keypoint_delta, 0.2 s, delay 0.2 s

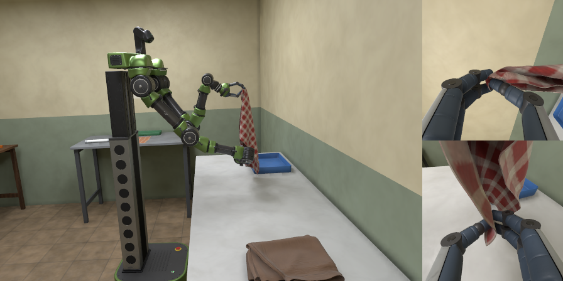R 203 560 1919, 35 42 84, 94 -14 -32, 0, tips 0 -6 143, 12 4 144, -12 2 145. L 200 101 1986, 100 0 3, 0 100 -1, 0, tips 0 3 140, 12 -7 144, -12 -5 144. Base. Camera 709, -1 21 98, 100 4 0

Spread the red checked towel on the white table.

R514481478513515487512511488t500522487i500485492m500481489 L505501498499503502500503503t500484491i500516492m500514493 B500500500
